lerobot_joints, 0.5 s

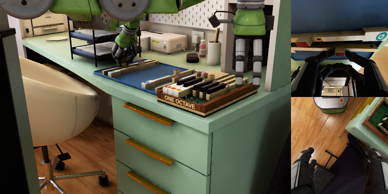R joints -32 29 43 35 128 137 70, 553 94 176, 0 0 -100, 0 100 0, 126, tips 18 -74 147, 18 74 147, -18 74 147, -18 -74 147. L joints 77 -15 65 43 5 -96 1, 85 679 49, -34 30 -89, -66 -75 1, 19, tips 18 19 146, 18 -17 146, -18 -5 141, -18 5 141. Torso joints 682. Base. Camera 472 -701 407, -19 92 -35, 98 19 -3
{"right_j1.pos": -31.5, "right_j2.pos": 28.8, "right_j3.pos": 43.2, "right_j4.pos": 35.2, "right_j5.pos": 128.4, "right_j6.pos": 136.8, "right_j7.pos": 70.0, "right_grip.pos": 100, "right_thumb_x.pos": 18.4, "right_thumb_y.pos": -73.8, "right_thumb_z.pos": 146.7, "right_index_x.pos": 18.4, "right_index_y.pos": 73.6, "right_index_z.pos": 146.7, "right_middle_x.pos": -18.4, "right_middle_y.pos": 73.6, "right_middle_z.pos": 146.7, "right_ring_x.pos": -18.4, "right_ring_y.pos": -73.6, "right_ring_z.pos": 146.7, "left_j1.pos": 77.5, "left_j2.pos": -15.1, "left_j3.pos": 64.6, "left_j4.pos": 43.4, "left_j5.pos": 5.1, "left_j6.pos": -95.9, "left_j7.pos": 1.4, "left_grip.pos": 15, "left_thumb_x.pos": 18.1, "left_thumb_y.pos": 18.5, "left_thumb_z.pos": 145.7, "left_index_x.pos": 18.4, "left_index_y.pos": -16.9, "left_index_z.pos": 145.7, "left_middle_x.pos": -18.4, "left_middle_y.pos": -5.2, "left_middle_z.pos": 141.0, "left_ring_x.pos": -18.4, "left_ring_y.pos": 4.8, "left_ring_z.pos": 141.2, "t1.pos": 682.0, "forward.pos": 0.0, "left.pos": 0.0, "turn_left.pos": 0.0}

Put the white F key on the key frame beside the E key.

{"right_j1.pos": -31.5, "right_j2.pos": 28.7, "right_j3.pos": 43.3, "right_j4.pos": 35.3, "right_j5.pos": 128.4, "right_j6.pos": 136.8, "right_j7.pos": 69.9, "right_grip.pos": 100, "right_thumb_x.pos": 18.4, "right_thumb_y.pos": -73.8, "right_thumb_z.pos": 146.7, "right_index_x.pos": 18.4, "right_index_y.pos": 73.6, "right_index_z.pos": 146.7, "right_middle_x.pos": -18.4, "right_middle_y.pos": 73.6, "right_middle_z.pos": 146.7, "right_ring_x.pos": -18.4, "right_ring_y.pos": -73.6, "right_ring_z.pos": 146.7, "left_j1.pos": 77.5, "left_j2.pos": -18.6, "left_j3.pos": 71.7, "left_j4.pos": 46.9, "left_j5.pos": 9.2, "left_j6.pos": -103.1, "left_j7.pos": -0.6, "left_grip.pos": 4, "left_thumb_x.pos": 18.1, "left_thumb_y.pos": -9.1, "left_thumb_z.pos": 131.8, "left_index_x.pos": 18.4, "left_index_y.pos": 21.1, "left_index_z.pos": 123.7, "left_middle_x.pos": -18.4, "left_middle_y.pos": 18.8, "left_middle_z.pos": 127.0, "left_ring_x.pos": -18.4, "left_ring_y.pos": -18.2, "left_ring_z.pos": 126.8, "t1.pos": 682.1, "forward.pos": 0.0, "left.pos": 0.2, "turn_left.pos": 0.0}
